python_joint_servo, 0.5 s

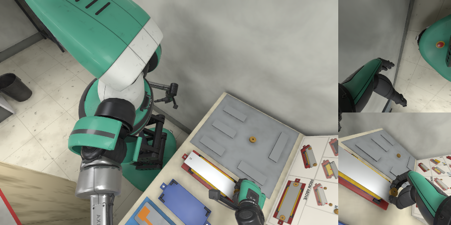R joints 120 76 -115 107 115 -53 -39, 488 -264 913, -1 -1 -100, 50 87 -1, 19, tips 14 30 124, 24 62 125, 6 65 125, -9 40 60, -21 40 54. L joints -34 9 5 121 -7 -98 24, 96 308 605, -80 -2 -60, -51 -51 69, 96, tips 15 12 123, 21 -106 124, 4 -106 125, -13 -107 122, -28 -104 102. Torso joints 211. Base. Camera 275 -340 1574, -10 50 -86, 99 13 -4
right.servo_j([2.088, 1.319, -2.015, 1.863, 2.013, -0.922, -0.682])
right.gripper.move(0.019)
right.move_thumb(0.014, 0.030, 0.124)
right.move_index(0.024, 0.062, 0.125)
right.move_middle(0.006, 0.065, 0.125)
right.move_ring(-0.009, 0.040, 0.060)
right.move_little(-0.021, 0.040, 0.054)
left.servo_j([-0.600, 0.164, 0.082, 2.118, -0.114, -1.711, 0.423])
left.gripper.move(0.096)
left.move_thumb(0.015, 0.012, 0.123)
left.move_index(0.021, -0.106, 0.124)
left.move_middle(0.004, -0.106, 0.125)
left.move_ring(-0.013, -0.107, 0.122)
left.move_little(-0.028, -0.104, 0.102)
torso.move(0.211)
base.move(0.000, 0.000, 0.000)

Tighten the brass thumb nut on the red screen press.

right.servo_j([2.120, 1.387, -2.032, 2.179, 1.150, -0.959, 0.765])
right.gripper.move(0.005)
right.move_thumb(0.016, 0.047, 0.119)
right.move_index(0.022, 0.055, 0.122)
right.move_middle(0.006, 0.057, 0.122)
right.move_ring(-0.010, 0.041, 0.057)
right.move_little(-0.021, 0.040, 0.051)
